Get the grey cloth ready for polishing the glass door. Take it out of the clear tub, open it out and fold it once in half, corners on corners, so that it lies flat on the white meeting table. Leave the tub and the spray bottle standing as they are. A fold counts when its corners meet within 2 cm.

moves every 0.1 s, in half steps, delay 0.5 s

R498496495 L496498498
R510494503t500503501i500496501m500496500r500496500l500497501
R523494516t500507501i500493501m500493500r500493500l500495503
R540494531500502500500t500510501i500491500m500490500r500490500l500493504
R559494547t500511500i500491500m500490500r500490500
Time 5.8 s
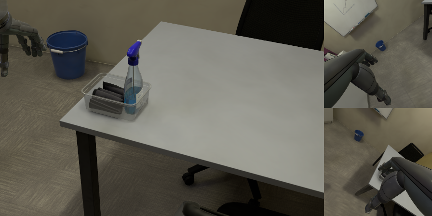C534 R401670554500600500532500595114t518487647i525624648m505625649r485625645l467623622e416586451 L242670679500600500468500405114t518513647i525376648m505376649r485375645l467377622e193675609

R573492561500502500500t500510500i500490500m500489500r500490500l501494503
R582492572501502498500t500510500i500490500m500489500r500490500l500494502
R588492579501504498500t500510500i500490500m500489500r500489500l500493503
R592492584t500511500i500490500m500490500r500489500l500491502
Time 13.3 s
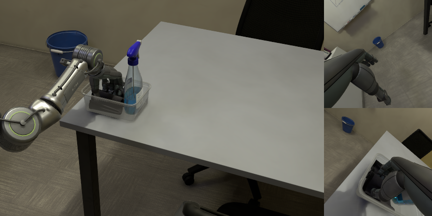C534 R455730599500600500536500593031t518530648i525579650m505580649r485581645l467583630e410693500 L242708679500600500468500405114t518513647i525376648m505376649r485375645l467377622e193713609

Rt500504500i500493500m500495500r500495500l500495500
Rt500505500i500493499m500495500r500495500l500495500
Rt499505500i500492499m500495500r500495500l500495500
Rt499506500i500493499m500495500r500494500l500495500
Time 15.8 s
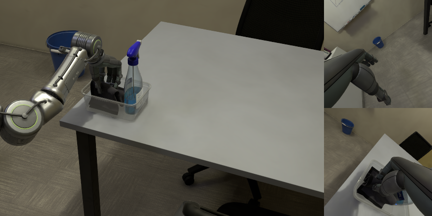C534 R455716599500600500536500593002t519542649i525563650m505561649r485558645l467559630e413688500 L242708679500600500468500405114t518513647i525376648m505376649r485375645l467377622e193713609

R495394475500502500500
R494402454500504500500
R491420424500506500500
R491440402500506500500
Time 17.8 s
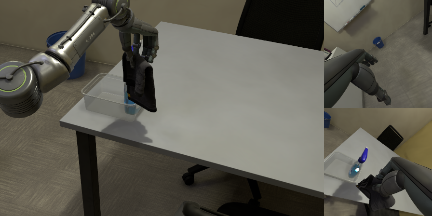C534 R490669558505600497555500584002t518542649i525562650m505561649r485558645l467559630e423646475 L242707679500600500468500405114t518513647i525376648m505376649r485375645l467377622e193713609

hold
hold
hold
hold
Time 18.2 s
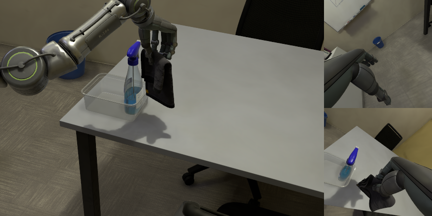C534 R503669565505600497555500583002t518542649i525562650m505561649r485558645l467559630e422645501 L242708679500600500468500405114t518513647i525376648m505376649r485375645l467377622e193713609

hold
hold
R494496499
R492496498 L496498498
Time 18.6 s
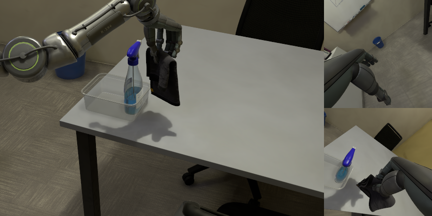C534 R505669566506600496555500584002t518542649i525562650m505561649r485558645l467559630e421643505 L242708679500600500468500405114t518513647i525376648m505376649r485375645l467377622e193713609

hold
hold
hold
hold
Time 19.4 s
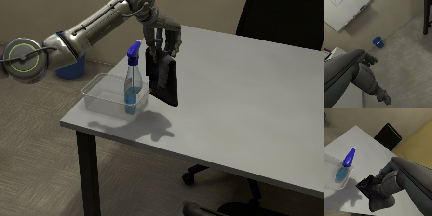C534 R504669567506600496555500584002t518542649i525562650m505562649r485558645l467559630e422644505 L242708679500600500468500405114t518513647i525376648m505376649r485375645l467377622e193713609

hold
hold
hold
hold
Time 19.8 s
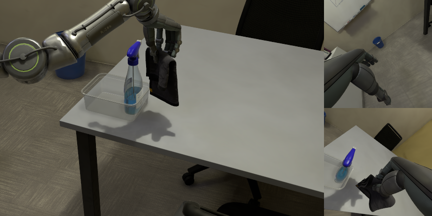C534 R505669567506600496555500584002t518542649i525562650m505562649r485558645l467559630e422644505 L242708679500600500468500405114t518513647i525376648m505376649r485375645l467377622e193713609

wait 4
L498500499
R495502497e497506510 L498506499e504506500
R495516497e497518510 L498518499e504520500
R495534497e497536510 L498536499e504536500
R496550498e498548508 L498550499e504550497
R496558498e499556506 L498560499e503556495
R496554498e498554508 L498556499e504554497
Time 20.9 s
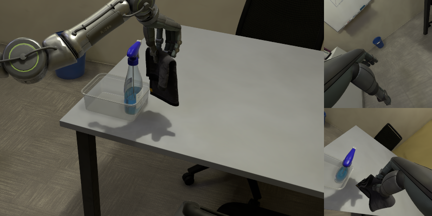C534 R505669567506600496555500584002t518542649i525562650m505562649r485558645l467559630e422644505 L242708679500600500468500405114t518513647i525376648m505376649r485375645l467377622e193713609

R495550497e498552508 L498554499e504554497
R495546497e497550510 L498548499e504550500
R495548497e497550510 L496548498e504550500
R496546498e497548510 L498548499e504550502
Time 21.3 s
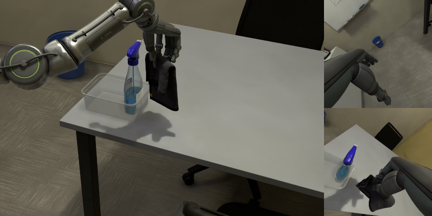C534 R504675567506600496555500584002t518542649i525562650m505562649r485558645l467559630e422649505 L242713679500600500468500405114t518513647i525376648m505376649r485375645l467377622e193718608

R496546498e497548510 L498548499e504550502
R496546498e497548510 L498548499e504550502
R496540498e498544513 L498542499e503546504
R496528498e497534514 L498528499e504536506
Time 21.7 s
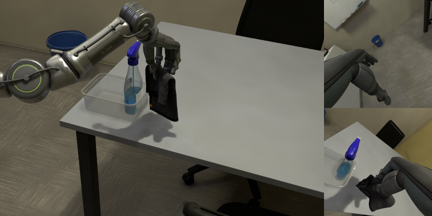C534 R504685567506600496555500584002t518542649i525562650m505562649r485558645l467559630e422659504 L242724679500600500468500405114t518513647i525376648m505376649r485375645l467377622e193728608

hold
R495500497 L496502498
hold
hold
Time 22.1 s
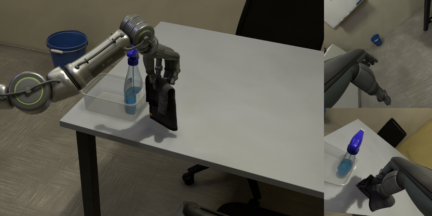C534 R505694567506600496555500584002t518542649i525562650m505562649r485558645l467559630e422668504 L242733679500600500468500405114t518513647i525376648m505376649r485375645l467377622e193737608

hold
hold
R492508489494500504500
R484518479486500506500
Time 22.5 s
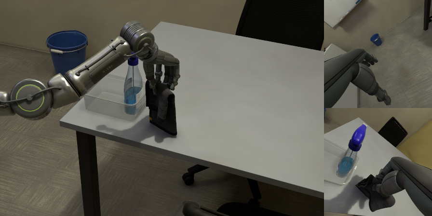C534 R505698567506600496555500584002t518542649i525562650m505562649r485558645l467559630e421672505 L242736679500600500468500405114t518513647i525376648m505376649r485375645l467377622e193741609

R478532469479500512500
R472540462472500515500
R471544459470500516500
R469544458468500515500
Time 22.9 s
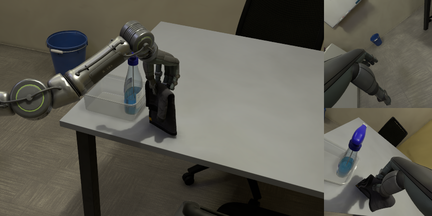C534 R504698567506600496555500584002t518542649i525562650m505562649r485558645l467559630e422672505 L242736679500600500468500405114t518513647i525376648m505376649r485375645l467377622e193741609

R469546455468500515500
R470548456470500516500
R476546463482500509500
R480544472495498502500
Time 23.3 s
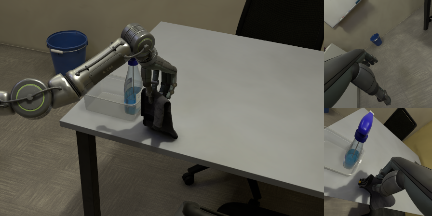C534 R501704561498599483554515583002t518542649i525562650m505561649r485558645l467559630e421673506 L242736679500600500468500405114t518513647i525376648m505376649r485375645l467377622e193742609

R486540479508500493500
R489534486516500490500
R491530491521500488500
R492528494522500487500
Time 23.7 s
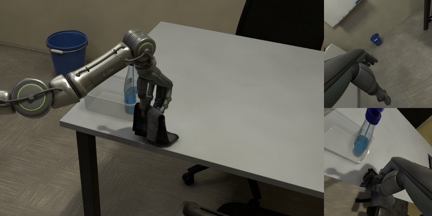C534 R496713553489593466552535578002t518542649i525562650m505561649r485558645l467559630e421674509 L242736679500600500468500405114t518513647i525376648m505376649r485375645l467377622e193742609

R493530496524500487500
R493530496525500486500
R496528496525500486500
R496528498524500487500
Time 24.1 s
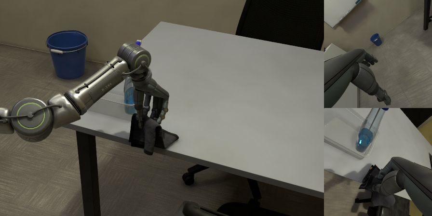C534 R494720550493595469553530580002t518542649i525562650m505561649r485558645l467559630e422683498 L242736679500600500468500405114t518513647i525376648m505376649r485375645l467377622e193742609

R504524509521500490500
R514520525515500492500
R522512538
R523508543
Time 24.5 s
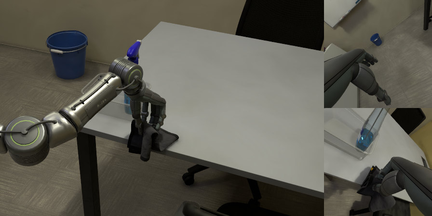C534 R494726550502598482554514583001t518543649i525563650m505562649r485558645l467559630e422688481 L242736679500600500468500405114t518513647i525376648m505376649r485375645l467377622e193741609

R517506533
R509506518
hold
hold
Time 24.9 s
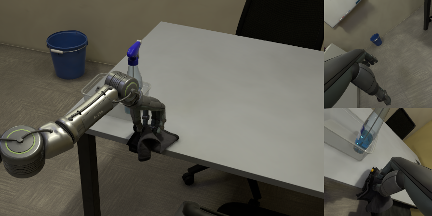C534 R496731553508599493555501584001t518543649i525563650m505562650r485557645l467559630e422689472 L242736679500600500468500405114t518513647i525376648m505376649r485375645l467377622e193741609

hold
R498498499500500500500
hold
hold
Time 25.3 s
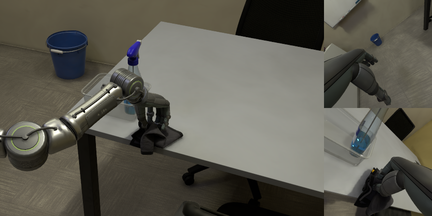C534 R499731558508599494555501584001t518543649i525563650m505562650r485557645l467559630e422692481 L242737679500600500468500405114t518513647i525376648m505376649r485375645l467377622e193742609

hold
hold
R498498499
hold
hold
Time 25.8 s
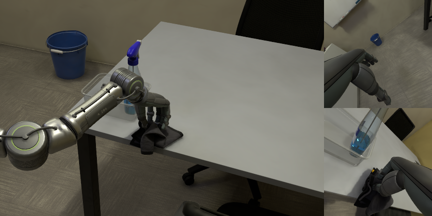C534 R499731558508599493555501584001t518543649i525563650m505562650r485557645l467559630e422692482 L242736679500600500468500405114t518513647i525376648m505376649r485375645l467377622e193742609

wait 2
R498504499t504538482i497477490m500491495r500503500l500503500
R498508499499500502500t502516493i499496497m500505498r500509500l499513501
R499508502496500503500t500491499i499515500m500517499r500522501l499522501
R499506502494500504500t499483500i499519500m500521500r500526501l500522500
R499504502494500504500t500480501i498521499m500518500r500517500l501513499
R500504500493500505500t500481501i499512498m500508500l501507499
R498504499491500504500t501486500i499503499
R498504499491500504500t501490500m500499500
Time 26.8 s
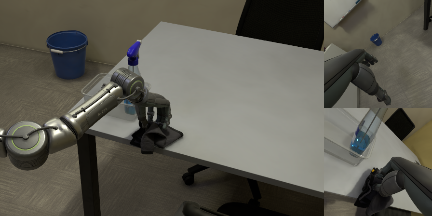C534 R499731558508599493555501583004t518544648i527566651m505566649r485564645l466568631e422692482 L242736679500600500468500405114t518513647i525376648m505376649r485375645l467377622e193742609

R498504499491500504500t501499500i500501500m500500501r500499500
R498504499491500504500t501514499i500497499m500498499r500497500l500497500
R500502500493500505500t502527495i500491498m500495498
R499504502493500505500t504538489i500484496m500491497
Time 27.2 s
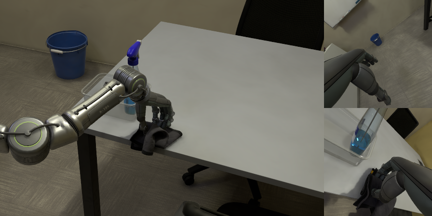C534 R499731559505599489555506583042t517526647i525587649m505586649r485585645l467586630e422692487 L242736679500600500468500405114t518513647i525376648m505376649r485375645l467377622e193742609

R497502501494500504500t503527491i500488497r500499500
R497502501t501510498i500494499m500496500r500496500l501497500
Rt500501501i500497500m500498501l501496500 L498498499
Rt500497502i500498501m500499501r500496500l500496500
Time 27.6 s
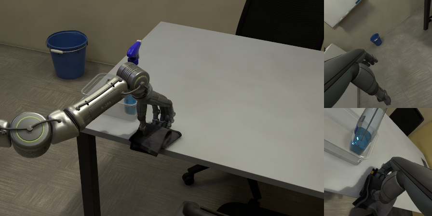C534 R499732558502599483555513583031t518534646i525582648m505583648r485582645l467585630e421691494 L242736679500600500468500405114t518513647i525376648m505376649r485375645l467377622e193742609

Rt500496502r500496500l500496500
R496502498499500502500t500495502i500499500
Rt500495502l500498500
Rt500494502i500501500
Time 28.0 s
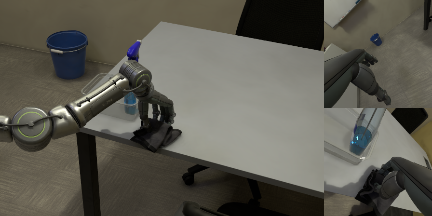C534 R500732559500598481554516582013t519547643i525578647m505579647r485580645l467583630e421691497 L242736679500600500468500405114t518513647i525376648m505376649r485375645l467377622e193742609

Rm500500501r500499500l500499500
Rt500495502
Rt500495501
Rt500496501i500501501
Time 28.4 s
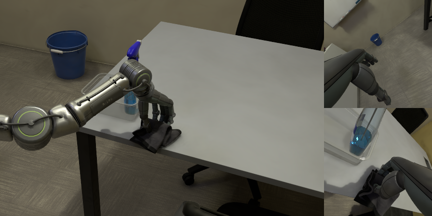C534 R500732559500598481554516582017t518544645i525578648m505578648r485576645l467578630e421690498 L242736679500600500468500405114t518513647i525376648m505376649r485375645l467377622e193741609

hold
Rt500496501i500502500m500501500r500501500l500501500
R497504496t500488502i500508501m500508501r500509500l500509501
R499504497503500499500t500479501i500516500m500516500r500516500l499518501
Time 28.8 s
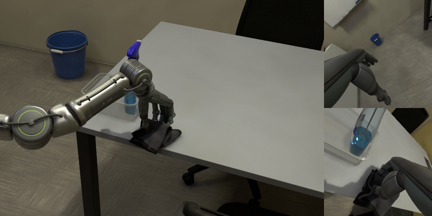C534 R500732559499598481554516582020t518540647i525578648m505578649r485575645l467577630e421690498 L242736679500600500468500405114t518513647i525376648m505376649r485375645l467377622e193741609

Rt500477501i500517500m500517500r500521500l500516500
R499504497503500499500t501481500i500515500m500514499r500513500l501514499
R499504497502500501500t501486500i501512500m500510500r500508499
R500504500504500502500t501491500i501511500m500507500
Rm500505500
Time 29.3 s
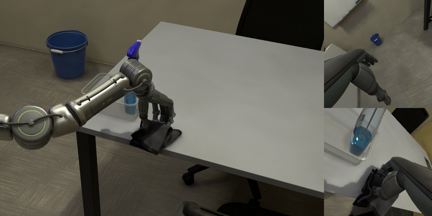C534 R500732559500598481554516582037t517530648i525585649m505586650r485584645l467587631e421690498 L242736679500600500468500405114t518513647i525376648m505376649r485375645l467377622e193741609

R500502500502500501500t500501500
R500502500502500501500t500509500i500498500m500500501r500497500l500499500
R501502498503500499500t501521499i500490500m500495500r500495500l500496500
Rt502532495i500483499m500491499
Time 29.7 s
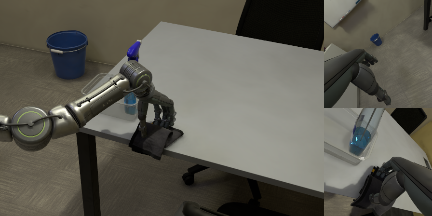C534 R500732559500599483554514583071t518510648i525597649m505599649r485598644l468600630e421690497 L242736679500600500468500405114t518513647i525376648m505376649r485375645l467377622e194741609

R497502496502500501500t502530494i500482498m500490498r500495500l500495500
Rt500514497i500488499m500491500r500493500l500493500
Rt499499501i500495500m500494501r500491500l500491500
Rt499494502m500496501r500491500l500491500
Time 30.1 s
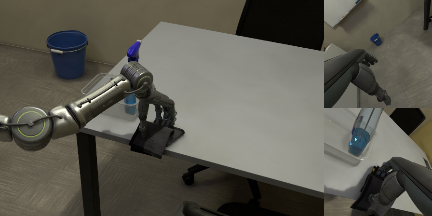C534 R501732560500599486554512583062t518518648i525596649m505599649r485596644l468599630e421690497 L242736679500600500468500405114t518513647i525376648m505376649r485375645l467377622e193742609

Rt499494502m500497500r500493500l500493500
Rt499495502i500499501r500495500l500495500
hold
Rt500498501m500499501r500497500l500498500
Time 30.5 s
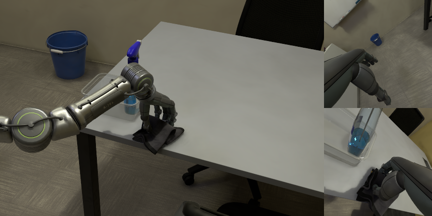C534 R501732560500599487554511583027t520540644i525582648m505589648r485589644l468592630e421691496 L242736679500600500468500405114t518513647i525376648m505376649r485375645l467377622e193741609

Rl500498500
Rm500499500r500498500
Ri500499500m500498500r500498500l500498500
Rm500499500
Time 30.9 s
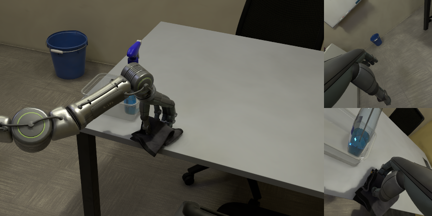C534 R501732559500599487554511583033t518532647i525581649m505585648r485580645l467582630e421690496 L242736679500600500468500405114t518513647i525376648m505376649r485375645l467377622e193741609

Rt500499500
R497498496497500501500i500501500
R496496494494500504500t499488503i500511503m500511502r500512502l499511501
R495494493488500505500t499471503i500527503m500527502r500525503l498527499
R494494495490500506500t500463500i500534501m500535500r500537499l499535495
R495498497t501473497i500535497m500530498r500530498l500523495
R498504499497500501500i501527494m500521497r500520497l502513495
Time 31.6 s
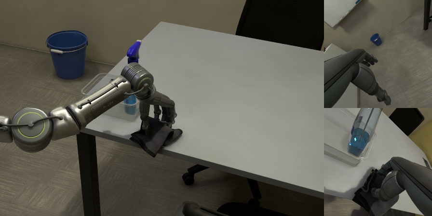C534 R501732559500599486554512583034t518530648i525580649m505583649r485578645l467580630e421690496 L242736679500600500468500405114t518513647i525376648m505376649r485375645l467377622e193741609

R499506502500500500500i501518494m500513497l501507496
R501504503i501511496
R504502506501500498500i501505498m500503500
R504500509501500498500i501501500m500499501
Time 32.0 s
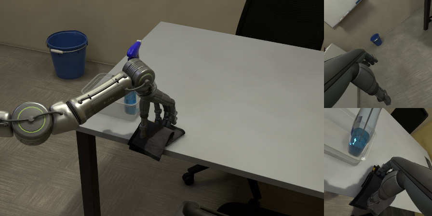C534 R500731558497598482554517583104t518494649i524614651m505618650r485615646l466614627e421688501 L242736679500600500468500405114t518513647i525376648m505376649r485375645l467377622e193741609

R505502512501500498500i501498501m500497501l499504498
R506502514498500495500i500496501m500496501
R505502516496500491500i500496502m500496501
R506502519493498487500i500497501m500496501
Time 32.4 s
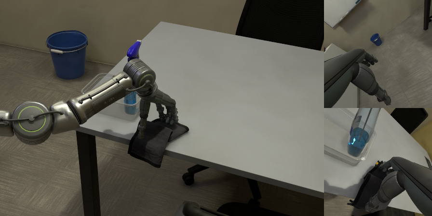C534 R501731559498599483554515583114t518490648i525631646m505630647r485623644l468618625e421688501 L242736679500600500468500405114t518513647i525376648m505376649r485375645l467377622e193742609

R508502520492496485500i500497501m500497501
R511502523490494484500i500498501m500498501
R513504524489492481500i500499501
R513504522489490481500m500499500
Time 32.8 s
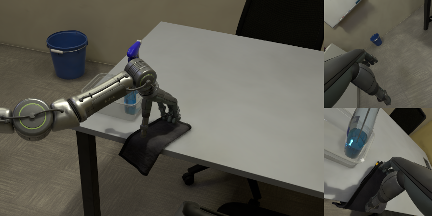C534 R503731561500599484554514583114t518490648i525627647m505626648r485623644l467620624e421687503 L242736679500600500468500405114t518513647i525376648m505376649r485375645l467377622e193741609

R515504523490486479500
R515504523490484479500
R517504524490484479500m500501500
R516502521490484479500
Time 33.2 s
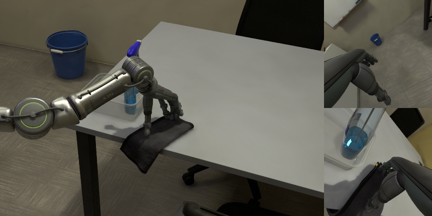C534 R506731566511597479553512584114t518490648i525622649m505622649r485623644l467620624e420689508 L242736679500600500468500405114t518513647i525376648m505376649r485375645l467377622e193741609

R516502521491484478500
R516502521493484479500
R515502519495484479500
R515500519494486481500
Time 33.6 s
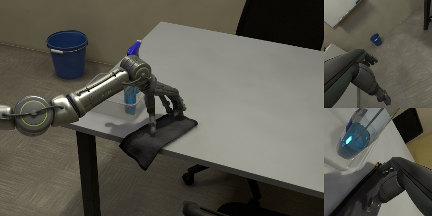C534 R510732569523594476548510587113t518490648i524621649m505621649r485623644l467620624e419690511 L242736679500600500468500405114t518513647i525376648m505376649r485375645l467377622e193741609

R513500518495488482500i502501499
R512500517497490483500
R511500514498492486500
R504498509498494490500i501500501
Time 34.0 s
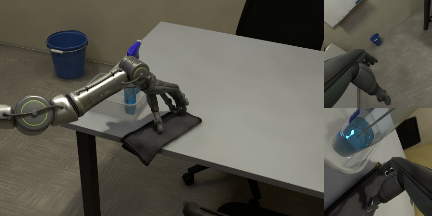C534 R514732573538589475541508591114t518490648i524621649m505622649r485623644l467620624e418691514 L242736679500600500468500405114t518513647i525376648m505376649r485375645l467377622e193742609

Ri500498501
Ri500495502
Ri500496501
hold
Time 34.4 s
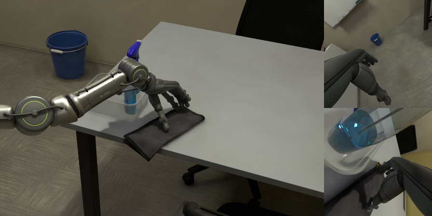C534 R518732577549584477535506594114t518490648i526621649m505622649r485623644l467620624e417692515 L242736679500600500468500405114t518513647i525376648m505376649r485375645l467377622e193741609

Ri501501500
Ri501504499
Ri501505499
Ri501505499
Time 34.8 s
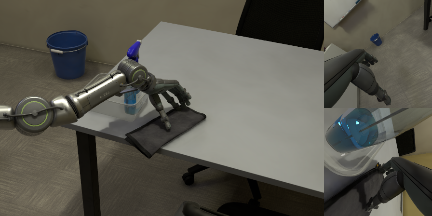C534 R518732578552583477533505594112t518490648i525617650m505622649r485623644l467620624e417693516 L242736679500600500468500405114t518513647i525376648m505376649r485375645l467377622e193741609

hold
Ri500503499
hold
R496500498502500501500
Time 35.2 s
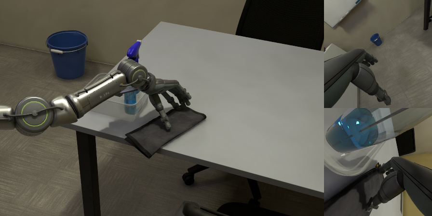C534 R518732578552583477533505594113t518490648i525619650m505622649r485623644l467620624e417693516 L242736679500600500468500405114t518513647i525376648m505376649r485375645l467377622e193741609

R497502496507500499500
R497504496510500498500
R496506494510500498500i501503499
R497504496510500498500
R502504501510500498500
R510502507507502499500
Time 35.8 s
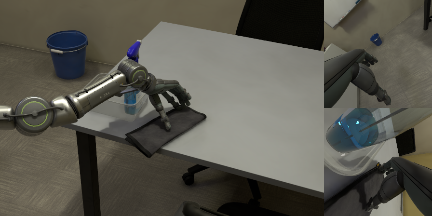C534 R518732578551583478533505594114t518490648i524621649m505622649r485623644l467620624e417693516 L242736679500600500468500405114t518513647i525376648m505376649r485375645l467377622e193741609

R516500512505504498500i501502499
R520498519504504497500
R522500520503504495500
R515498514502504496500
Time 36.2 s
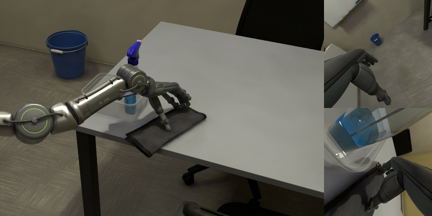C534 R519733578553583484533497594114t518489648i525622649m505622649r485623644l467620624e417697511 L242736679500600500468500405114t518513647i525376648m505376649r485375645l467377622e193741609

R505500507i501506498
Rt502502501
Ri501507498
Rt502501501
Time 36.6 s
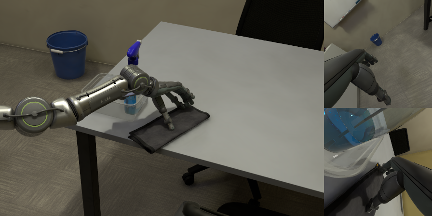C534 R522733580553583485535495593114t517488647i525619650m505622649r485623644l467620624e417694516 L242736679500600500468500405114t518513647i525376648m505376649r485375645l467377622e193741609

Rt502506502i499498500m500498500r500496500l500499501
R493494496502500501500t501511503i499492502m500497500r500493500l500497502
R488482492504502506500t501513503i499492502m500496500
R482466487505506513500t502508502i500499500m500498500
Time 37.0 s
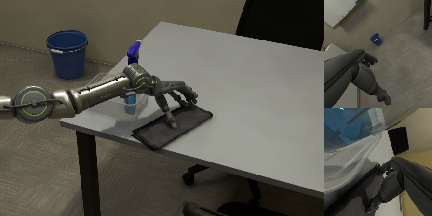C534 R524733581554583484537494593114t517488647i526622649m505622649r485623644l467620624e415688523 L242736679500600500468500405114t518513647i525376648m505376649r485375645l467377622e193742609

R478452482506508519500t502501500i500504499
R476444481507510521500t501497499i500505498r500498500l499500500
R478450480506508519500t500490498i500510497m500504500r500506500l499506497
R482464487505506513500
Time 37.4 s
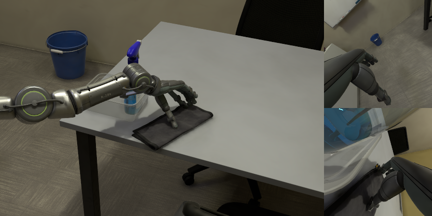C534 R524732581553584484537494593102t516496649i525613652m505619649r485617644l467616626e416688522 L242736679500600500468500405114t518513647i525376648m505376649r485375645l467377622e193742609

hold
R494490495501502503500
Rl500502499
hold
